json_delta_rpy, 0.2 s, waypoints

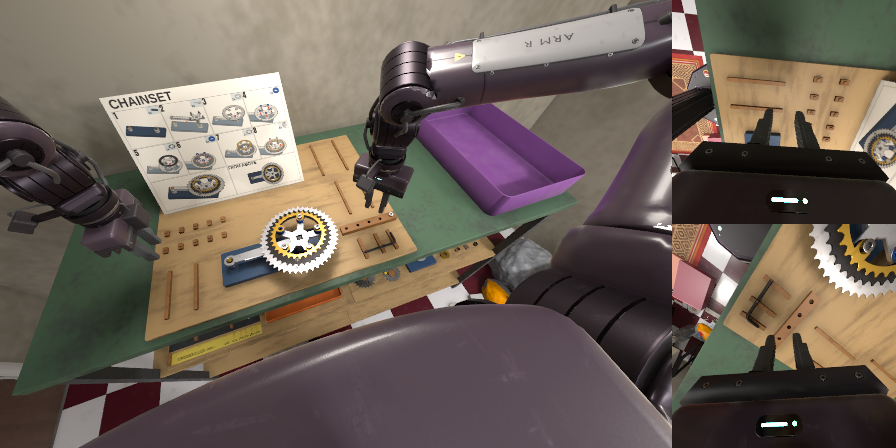R 416 -227 969, 0 0 -100, 72 69 0, 24. L 464 268 970, 0 0 -100, 100 0 0, 30. Base. Camera 123 -24 1389, 53 -19 -83, -33 -94 0

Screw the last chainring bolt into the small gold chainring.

{"right": {"position": {"x": 9.5, "y": -38.9, "z": -10.6}, "rotation": {"roll": -0.2, "pitch": -0.4, "yaw": 25.0}}, "left": {"position": {"x": 0.1, "y": 0.0, "z": 0.3}}}
